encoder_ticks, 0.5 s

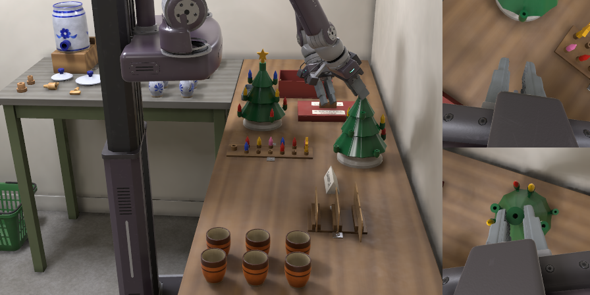R joints -9 14 74 64 -42 -11 32, 541 -83 212, 56 22 -80, 37 -93 0, 21. L joints 7 58 26 86 -89 -38 15, 486 104 117, 22 -60 -77, -94 -35 0, 20. Torso joints 912. Base. Camera 152 -1692 805, 0 91 -42, 100 -1 -3
1944,2203,2886,2779,1569,1923,2407,21,2132,2710,2343,3028,1039,1610,2224,20,912,0,0,2048

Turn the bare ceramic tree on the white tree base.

1945,2213,2888,2772,1575,1917,2409,0,2131,2711,2343,3026,1038,1610,2225,20,913,0,0,2048
